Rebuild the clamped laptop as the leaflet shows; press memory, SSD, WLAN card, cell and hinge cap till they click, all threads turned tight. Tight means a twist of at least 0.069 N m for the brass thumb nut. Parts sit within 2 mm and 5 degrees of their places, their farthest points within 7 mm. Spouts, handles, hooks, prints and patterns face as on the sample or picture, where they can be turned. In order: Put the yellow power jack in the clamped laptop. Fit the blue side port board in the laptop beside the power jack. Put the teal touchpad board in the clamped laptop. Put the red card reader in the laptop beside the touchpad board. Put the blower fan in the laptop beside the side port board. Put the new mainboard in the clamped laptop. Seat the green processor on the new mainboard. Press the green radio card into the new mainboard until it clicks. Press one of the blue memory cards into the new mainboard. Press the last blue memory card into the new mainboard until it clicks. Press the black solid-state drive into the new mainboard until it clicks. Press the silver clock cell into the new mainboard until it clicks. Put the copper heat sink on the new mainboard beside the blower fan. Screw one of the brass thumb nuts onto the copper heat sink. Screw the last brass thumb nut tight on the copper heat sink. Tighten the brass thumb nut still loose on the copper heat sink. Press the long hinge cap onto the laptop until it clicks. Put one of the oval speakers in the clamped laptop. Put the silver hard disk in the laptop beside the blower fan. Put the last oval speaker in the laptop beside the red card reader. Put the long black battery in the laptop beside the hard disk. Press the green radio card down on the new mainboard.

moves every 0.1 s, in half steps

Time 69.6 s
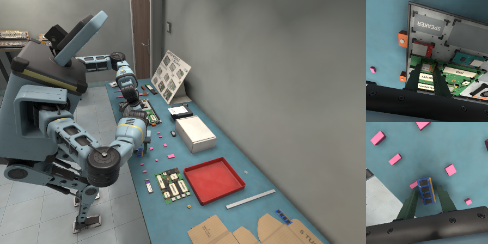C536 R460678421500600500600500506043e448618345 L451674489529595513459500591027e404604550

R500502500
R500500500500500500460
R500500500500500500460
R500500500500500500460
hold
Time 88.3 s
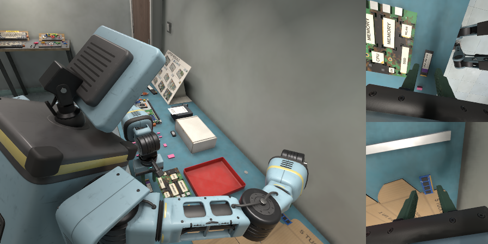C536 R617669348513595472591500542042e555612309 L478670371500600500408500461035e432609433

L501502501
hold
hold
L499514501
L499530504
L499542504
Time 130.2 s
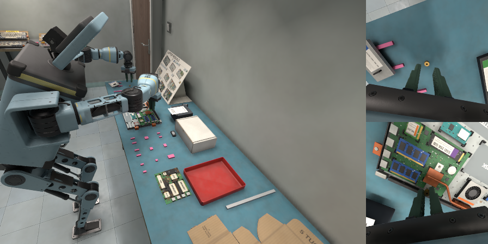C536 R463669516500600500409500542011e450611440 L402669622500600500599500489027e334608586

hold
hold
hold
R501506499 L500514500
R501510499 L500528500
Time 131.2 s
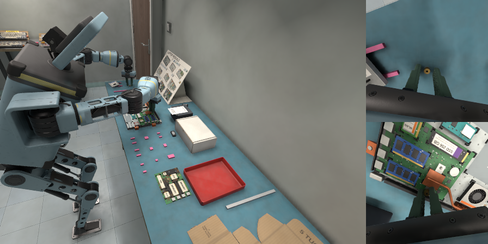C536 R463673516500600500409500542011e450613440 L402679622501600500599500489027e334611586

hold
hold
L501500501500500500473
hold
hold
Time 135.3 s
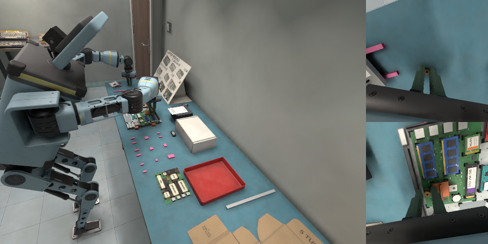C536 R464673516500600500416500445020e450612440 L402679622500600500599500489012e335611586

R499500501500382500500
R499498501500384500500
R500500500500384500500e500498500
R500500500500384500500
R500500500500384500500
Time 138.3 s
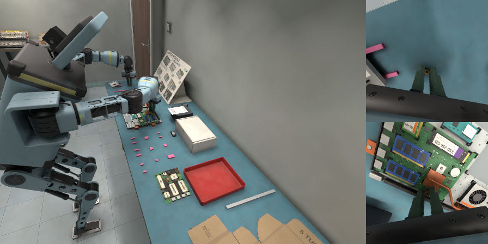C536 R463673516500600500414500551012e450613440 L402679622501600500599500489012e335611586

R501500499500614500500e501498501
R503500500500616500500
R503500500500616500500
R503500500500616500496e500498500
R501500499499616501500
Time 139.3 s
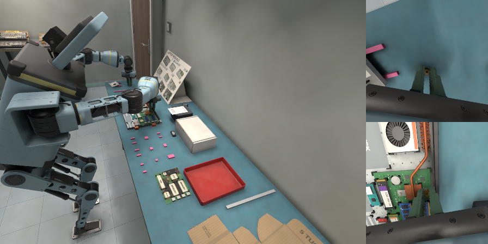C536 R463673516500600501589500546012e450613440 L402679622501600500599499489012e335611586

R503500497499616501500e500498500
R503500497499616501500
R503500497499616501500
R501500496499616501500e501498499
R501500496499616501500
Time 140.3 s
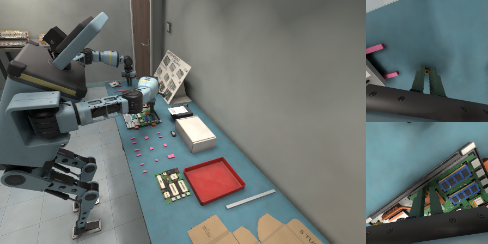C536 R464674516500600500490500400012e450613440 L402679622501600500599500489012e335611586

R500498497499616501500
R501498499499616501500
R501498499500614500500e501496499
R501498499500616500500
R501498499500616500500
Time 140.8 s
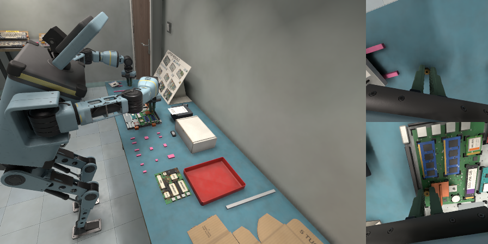C536 R463674516500600501408500461012e450612440 L402679622500600500599500489012e335611586

R501498499500582500500
R501498499500536500500
hold
hold
R501498499500452500510e500492503
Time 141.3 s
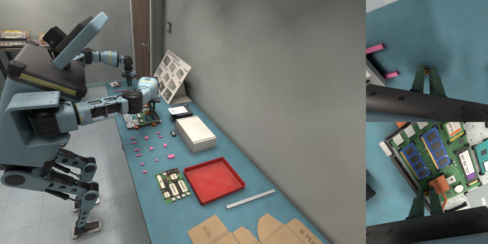C536 R463674516500600501401500483013e450613440 L402679622501600500599499489012e335611586

R501498499500404500507
R500500500500384500500
R499502501500382500500
R499500501500382500500e499496501
R500500500500384500500
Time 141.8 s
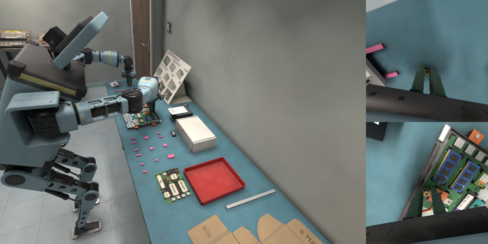C536 R464673516500600500466500406019e450612440 L402679622500600500599500489012e335611586

R500500500500384500500
R500500500500384500500
R500500500501384499500e501496501
R500500500501384499500
R500500500500384500500
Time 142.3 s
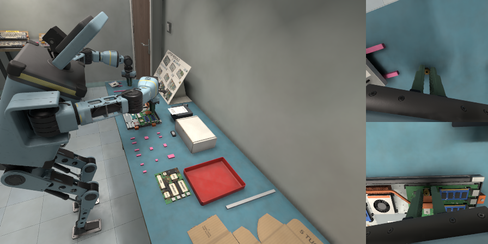C536 R464673516500600501567500425019e450612440 L402679622501600500599499489012e335611586

R500500500500384500500
R500500500500384500500e499496501
R500500500500384500500
R500500500501384499500
R500500500501384499500
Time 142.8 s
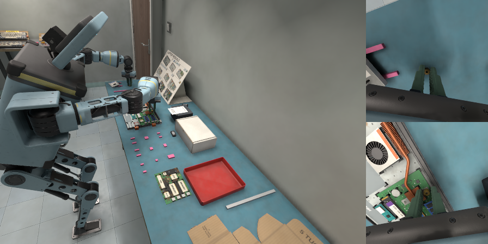C536 R464673516500600501597500523019e450613440 L402679622501600500599500489012e335611586

R500500500500382500500e499496501
R500500500500384500500
R500500500501384499500
R500500500501392499500
R500500500500432500500
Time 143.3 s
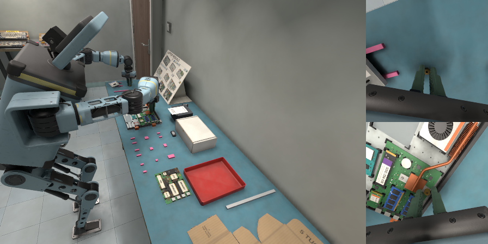C536 R464673516500600501532500595019e450613440 L402679622500600500599500489012e335611586

R500500500500476500500
hold
hold
R500500500500548500489e501492501
R500500500500596500500
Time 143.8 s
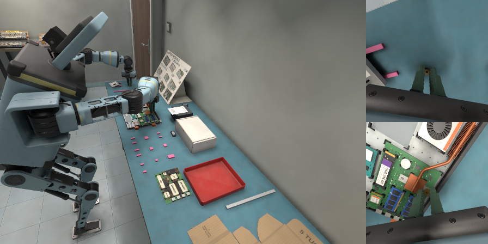C536 R464673516500600501549499587012e450613440 L402679622501600500599500489012e335611586

R500500500499616501500
R500500500499616501500e497498503
R500500500499616501500
R500500500500614500500
R500500500500616500500e501498499
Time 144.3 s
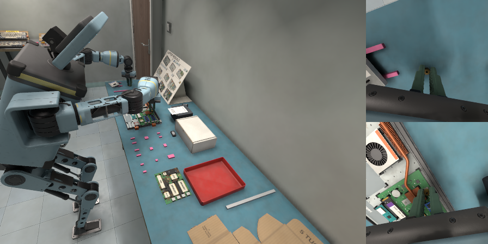C536 R463673516500600501600500499012e450613440 L402679622501600500599500489012e335611586

R501500501499616501500
R503500500499616501500
R503500500500618500500e501498499
R503500500500618500500
R503498500500616500500
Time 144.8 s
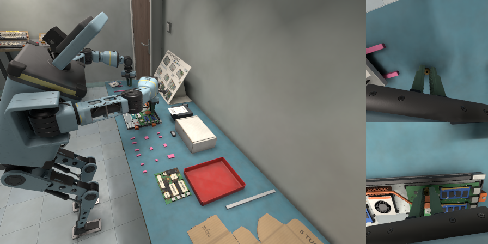C536 R463673516500600500546500411012e450612440 L402679622501600500599500489012e335611586

R503498500500616500500e500496500
R504498499500616500500
R504498499500616500500
R504498499499616501500e499498501
R503498497499616501500
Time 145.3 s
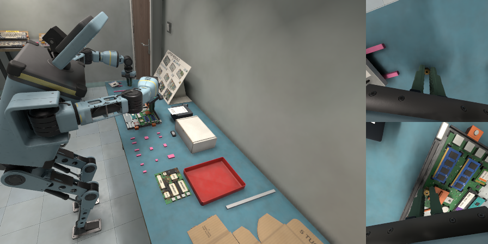C536 R463674516500600501445500417012e450612440 L402679622501600500599499489012e335611586

R503498497499616499500
R503498497497618500500e499496501
R503498497499610501500
R503498497500570500500
hold
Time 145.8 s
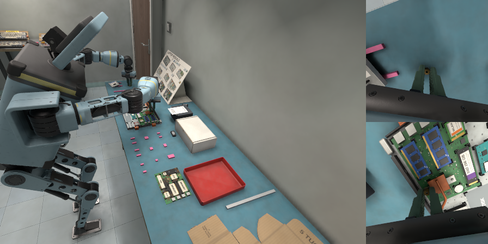C536 R463674516500600501401500486012e450612440 L402679622501600500599500489012e335611586

hold
hold
R501498496497500500510
R501498496497500500507
hold
hold
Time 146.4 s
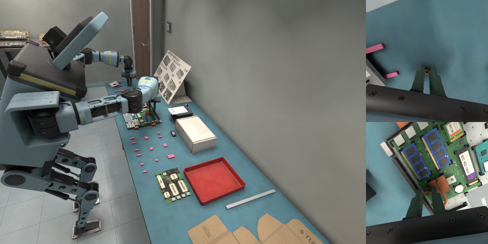C536 R464673516500600500401500486019e450612440 L402679622501600500599500489012e335611586

R500498500 L500498500
R500494500 L500494500
R501484496500498500500 L501484496
R506474486500496500500 L504472487500498500500
R512468466500492500508 L510460470500494500500
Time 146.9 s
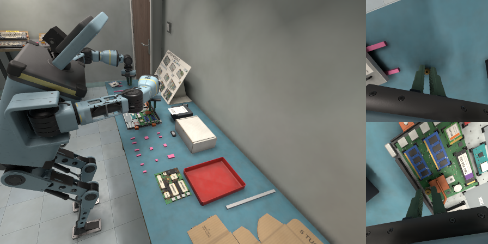C536 R464670515500600500401500485019e451610439 L403676621501600500599500490012e334610586

R519468442500486500500e541474437 L519454451500490500500
R527472417501478501500e553474411 L527458425500488500500
R536478394501472501500 L536466403499484501500e503484500
R540486381500470500500 L540476390499480501500e517486500
R540488379500468500500 L545482386500480500500e528490500
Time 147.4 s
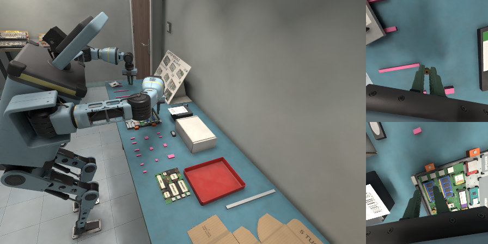C536 R472663492501600501406501465027e464605414 L410666600500600501600500503012e334607586

R540490376499468501500 L543490381500480500500e533494499
R540490376499468501500 L545490380497480500500e542494497
R542490377500468500500 L543492381497478500500e554494495
R542494377499468501500 L543496381499478499500e562496492
R542494377499468501500 L543498381499480499500e565496489
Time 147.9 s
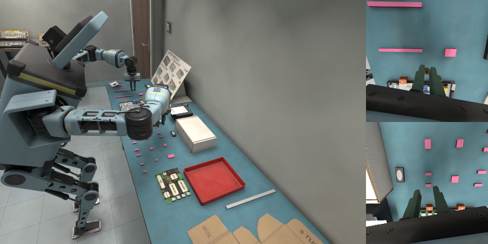C536 R483661458500600501421501439027e469603382 L422664568500600500598500522012e346605585

R542496377497468500500 L543500381500480500500e576498484
R542494377499468499500 L543502381500478500500e582496478
R542498377500468500500 L543506381499478499500e586496471
R542498377500468500500 L540506390499480499500
R542500377500468500500 L535506407500484500500
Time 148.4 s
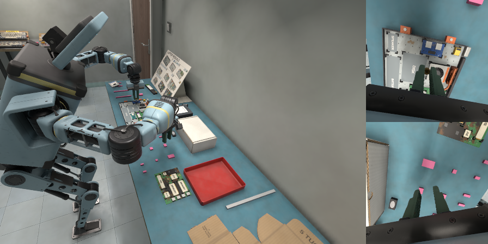C536 R495660425500600501443501418027e462604355 L433665537501600500592499540012e368604579

R542502377500468500500 L527506428499488501500
R542502377499468499500 L519506451499492499500
R542504377497468500500e464500443 L510504473499494499500
R540504379499466501500 L501500490
R542506380500466500500
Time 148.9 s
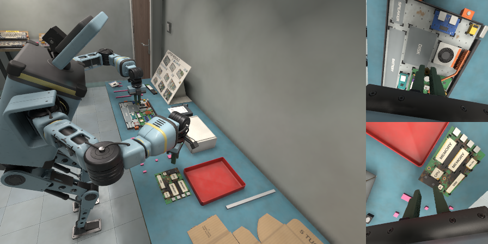C536 R506660392500600500470500405027e452606337 L438666525501600500588500547012e377605574

R542508377499468499500 L500500500
R542508377499468499500
R542508377500468500500
R540510384500470500500e487500487
R535508401499472499500e494496494
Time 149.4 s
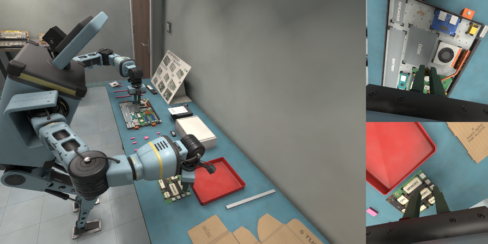C536 R517663360499600501498501400027e446607330 L438666525501600500589500547012e377605574

R527504425499478499500
R517502449499486499500
R512502472499492499500
hold
hold
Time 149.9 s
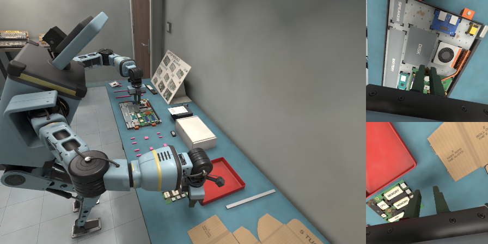C536 R522664347500600500510500401027e446607330 L438666525501600500589500547012e377605574

hold
hold
B500499501
B501495504
B503489508
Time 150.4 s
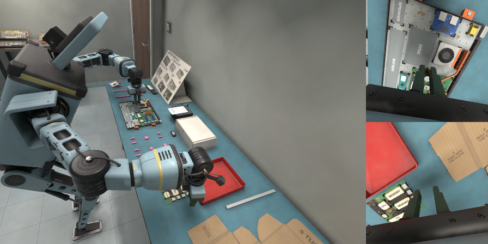C536 R523663348500600500511500401027e447607330 L437666525501600500588500547012e377605573

B505484511
B506479515
B507475519
B508471522
B510468523
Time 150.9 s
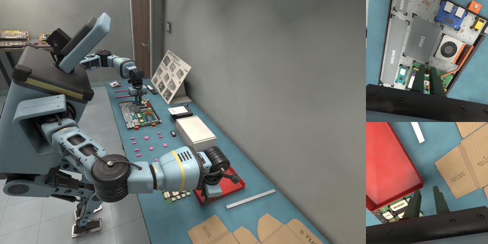C536 R537664350500600500517500402027e461607327 L440666520501600500585499553012e377605566

B510466525
B511464526
B511463527
B511464527
B510465526
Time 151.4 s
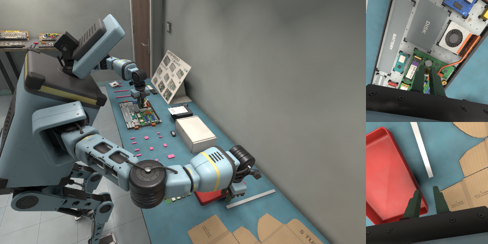C536 R559664354500600500527500404027e485607325 L446666514501600500579500561012e378605554

B510466525
B509469523
B508472521
B507476518
B505481514
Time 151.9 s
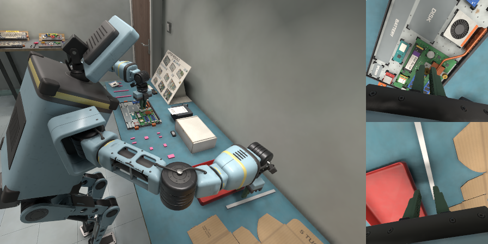C536 R575664359500600500534500406027e505607324 L450666510501600500574500567012e379605544

B504486511
B503491507
hold
hold
hold
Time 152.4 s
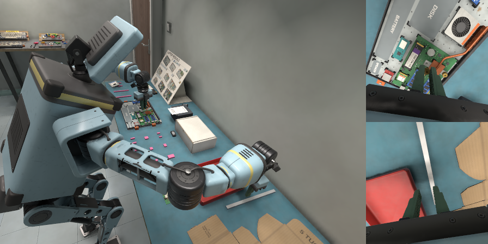C536 R579664361500600500536500407027e510607324 L450666510501600500573500568012e379605541

hold
hold
R501500499
hold
hold
hold
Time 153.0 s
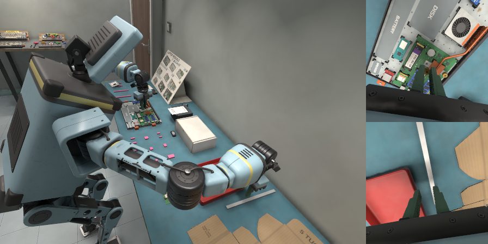C536 R579664361500600500536500407027e510607324 L450666510501600500573500568012e379605541

R489502491
R475504480
R463508469
R459510464
R462510467
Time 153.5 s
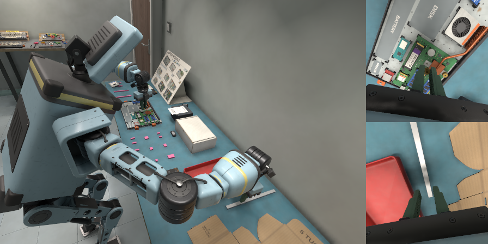C536 R571665354501600500536500407027e505608316 L450666510501600500573500568012e379605541

R472508477
R485506487
hold
hold
hold
R514504506 L500508500
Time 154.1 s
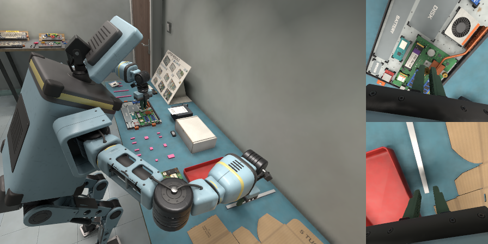C536 R568666352500600500536500407027e502608311 L450666510501600500573500568012e379605541

R531508514 L500514500
R556516526501502501500 L500520500
R575522533 L500518500
R579530534 L500512500
R569534530
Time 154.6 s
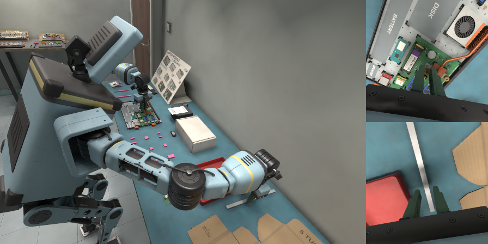C536 R583671358499600501535501406027e512610328 L450670510501600500573500568012e380607541

R544536519499502499500e529512569
R521536507e515510538
R508530500
R503526500
R500518500
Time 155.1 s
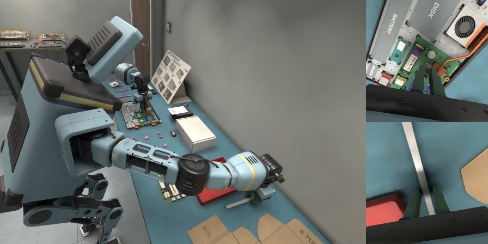C536 R589680361499600500534500406027e516614339 L450670510501600500573500568012e380608541

R500512500
hold
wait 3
L503500500
L504500499
hold
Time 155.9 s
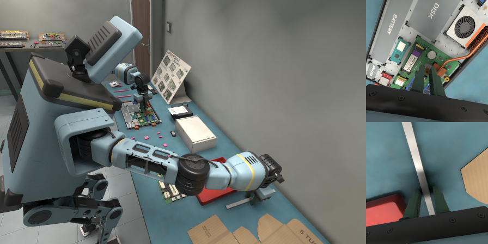C536 R589680361500600500534500406027e516614339 L450670510501600500573500568012e380608541

hold
hold
R500502500 L501504501
R500494500 L501508501500500503500
R500492500 L500514500
R499494501500500500473 L499516499
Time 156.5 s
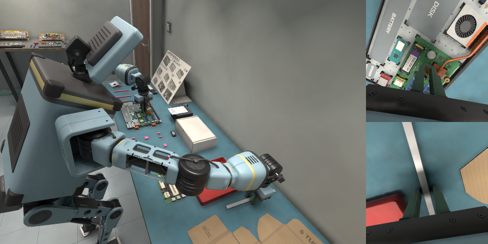C536 R589679361500600500534500406027e516613339 L451671510499600500573501568012e380608541

L499514501
R500498500 L500510500
hold
hold
hold
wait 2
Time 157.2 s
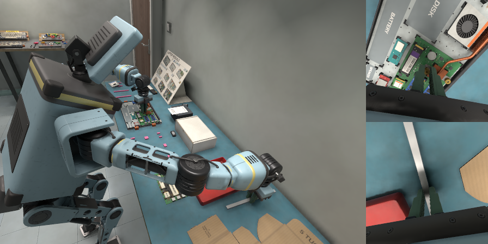C536 R589678361500600500534500406012e516613338 L451672510500600500573500568012e380609541

L500510500500548500504e500500500
L500510500500598500500e500498500
L499510501499618501500
L497510500499622501500
L497510500499622501500e500500500
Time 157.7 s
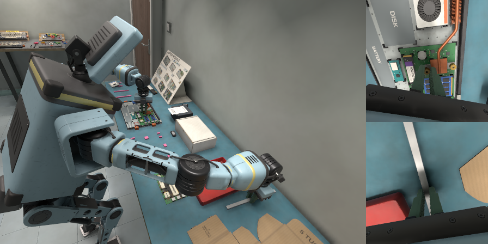C536 R589678361500600500534500406012e516613338 L451672510500600500600500496012e380609541

L497510500500620500500e500498500
L499510501500622500500
L499510501499622501500e500502500
L497510500499620501500e500500500
L497504500500620500500e500498500
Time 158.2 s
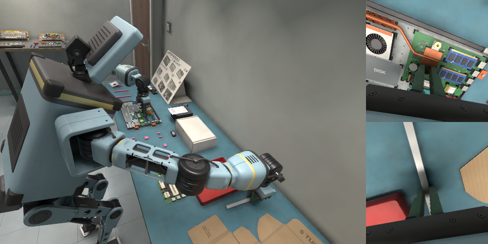C536 R589678361500600500534500406012e516613338 L451673510500600500542500409012e380608541

L497504500500620500500
R500500500 L497504500500622500500
L499502501500622500500e500498500
L497502503500620500500
L497502503500620500500
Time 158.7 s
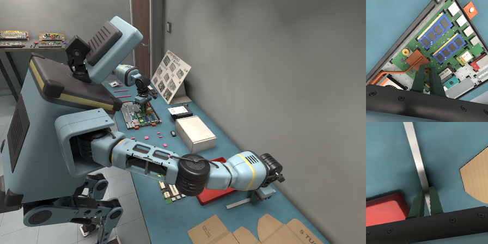C536 R589679361500600500534500406012e516613338 L451673509500600500437500422012e380608541

L497502503500620500500e501496499
L499502504500620500500
L499502504500620500500
L499502504500620500500e500498500
L500502506500620500500
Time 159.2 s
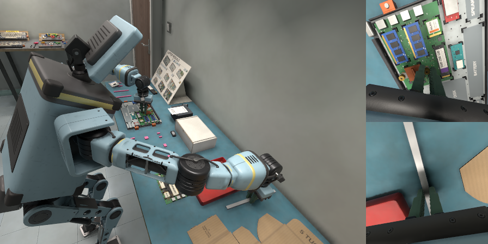C536 R589679361500600500534500406012e516613339 L450673509500600499402500522012e380608541

L501502504500620500500
L501502504501620499500e500498500
L501502504501620499500
L503502503499620499500
L503502503499620499500e500498500
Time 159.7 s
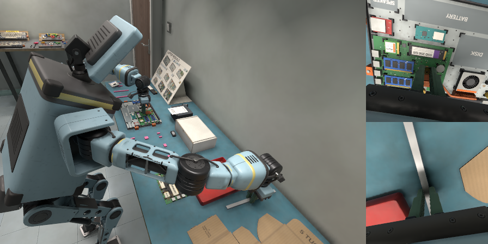C536 R589678361500600500534500406012e516613339 L450673509499600500476500597012e380608541

L503502503499612499500
L503502503499572499500
L503502500499526499500
hold
L503502500
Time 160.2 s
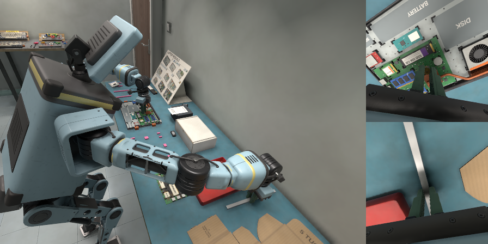C536 R589678361500600500534500406012e516613339 L450673510499600500529500596012e381607541

L503502500500492500510
L503502500500452500507
L503502500500410500500e500498500
L501500501501388499500
L500498500501386499500
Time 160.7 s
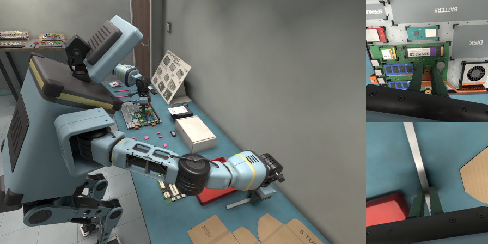C536 R589679361500600500534500406012e516613339 L451673510500600500475500597019e381607541

L497500500500384500500e500500500
L499500501500384500500
L500500500500384500500
L500500500500384500500e500498500
L500500500501384501500
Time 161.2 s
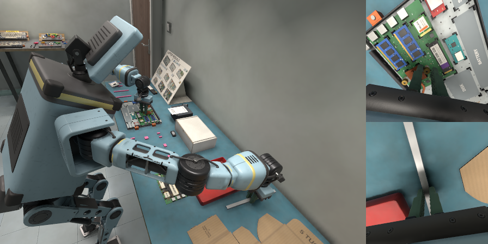C536 R589679361500600500534500406012e516613339 L450673510500600500403500524019e380608541

L500500500501384501500
L500502500500384500500e500500500
L500500500500384500500
L500498500500384500500
L500500500500384500500e500500500
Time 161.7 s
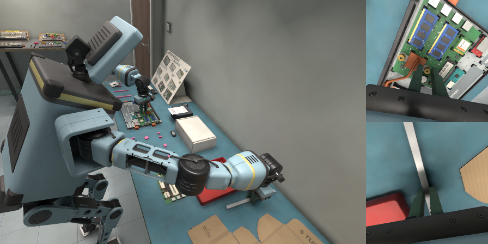C536 R589679361500600500534500406012e516613339 L450673510500600500432500427019e380608541

L500500500500384500500
L500500500501384501500
L500500500501384501500e500500500
L501500499500384500500
L500500500500386500500e500498500
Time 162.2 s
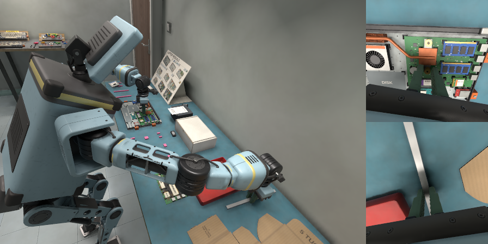C536 R589678361500600500534500406012e516613339 L451673510500600500532500405019e380608541

L500502500500386500500
L500500500500384500500
L500500500500384500500e500500500
L500500500500384500500
L500500500500386500500
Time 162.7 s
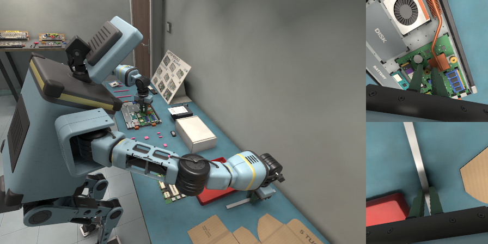C536 R589679361500600500534500406012e516613338 L451673510500600500598500482019e380609541

L500500500500384500500e501500499
L500500500501384501500
L500500500501386501500
L500502500500418500500
L500500500500464500500
